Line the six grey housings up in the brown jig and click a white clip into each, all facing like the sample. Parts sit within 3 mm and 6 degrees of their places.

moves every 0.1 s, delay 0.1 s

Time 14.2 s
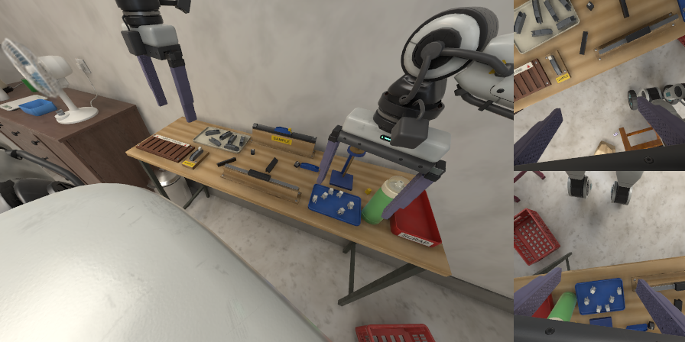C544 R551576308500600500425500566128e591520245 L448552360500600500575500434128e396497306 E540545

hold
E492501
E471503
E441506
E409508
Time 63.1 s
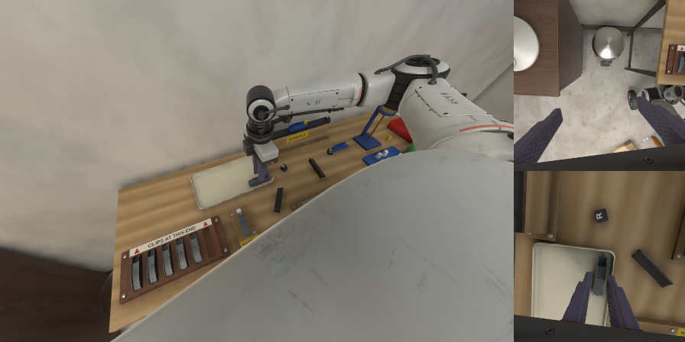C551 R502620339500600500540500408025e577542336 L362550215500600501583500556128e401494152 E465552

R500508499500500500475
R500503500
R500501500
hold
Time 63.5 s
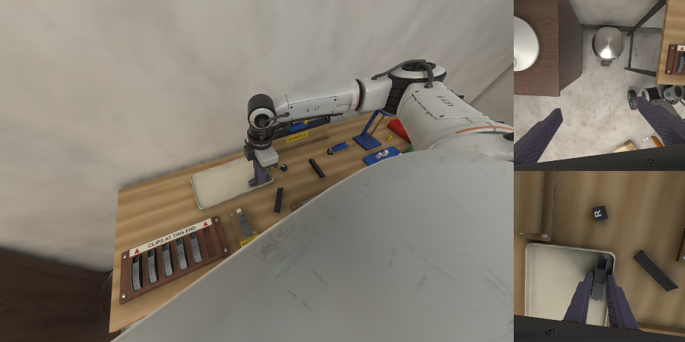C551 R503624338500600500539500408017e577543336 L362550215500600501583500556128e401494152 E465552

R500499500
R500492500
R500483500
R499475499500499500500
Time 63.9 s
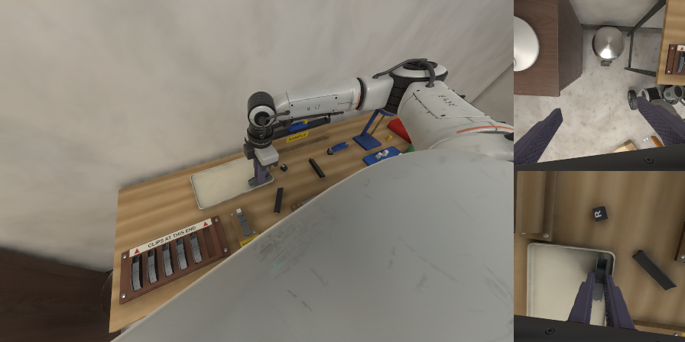C551 R503622338500600500539500408017e577543336 L362550215500600500583500556128e401494152 E465552

R497473495499496500500
R491480486500488500500
R484490476500479500500
R476496465500470500500e471498507
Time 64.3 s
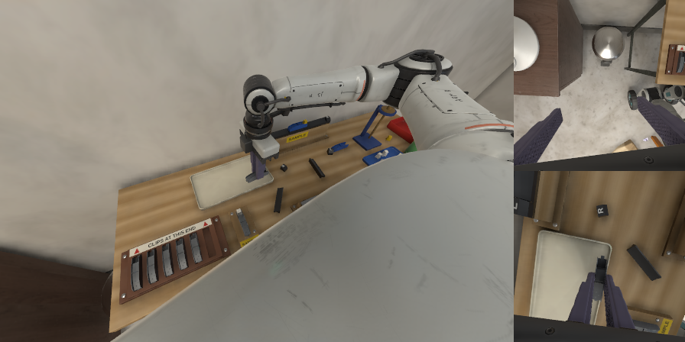C551 R500612334500600500551501414017e576539336 L362550215500600500583500556128e401494152 E465552

R470499456500463500500e461498508
R468500452500460500500e454501507
R468500452499460500500e451502504
R468500452499460500500e449501501
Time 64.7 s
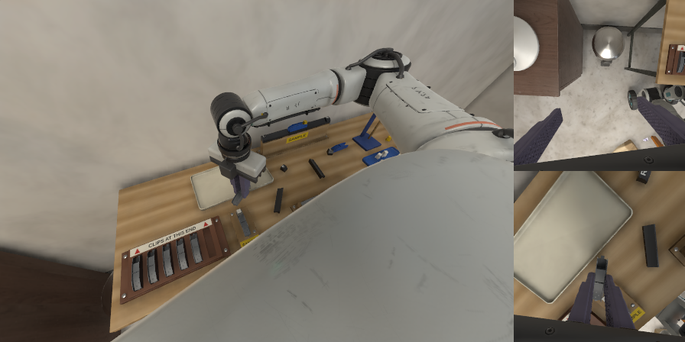C551 R487612315500600501589500454017e560539340 L362550215500600500583500556128e401494152 E465552

R468500452500459501500
R469502453500460501500
R470504457499463500500
R477508466499471500500
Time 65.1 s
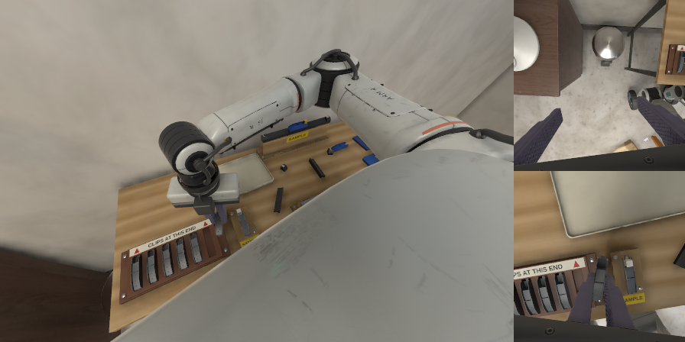C551 R473612294500600501599500514017e537540339 L362549215500600500583500556128e401494152 E465552

R484509476499480501500
R492507488500490501500
R498505496500497500500
R500503500
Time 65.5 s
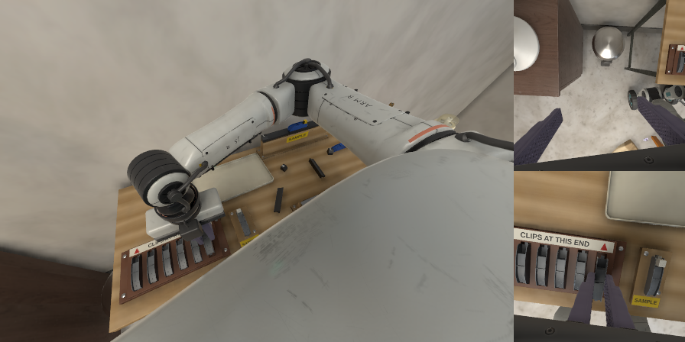C551 R467615286500600500592500539017e524542335 L362550215500600500583500556128e401494152 E465552

hold
hold
hold
R500508500
R499516500
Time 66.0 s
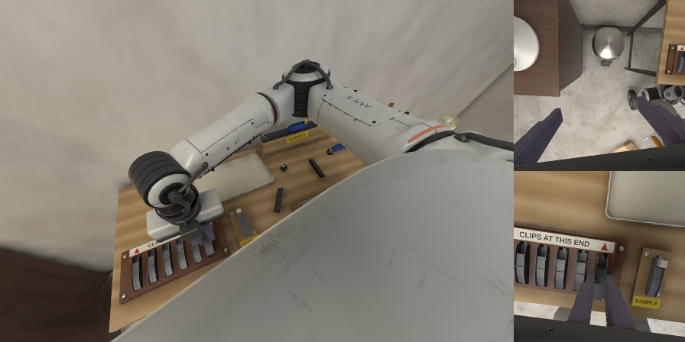C551 R467616286500600500592500539017e524542335 L362550215500600501583500556128e401494152 E465552

R499516500
R500511500
R500506500
hold
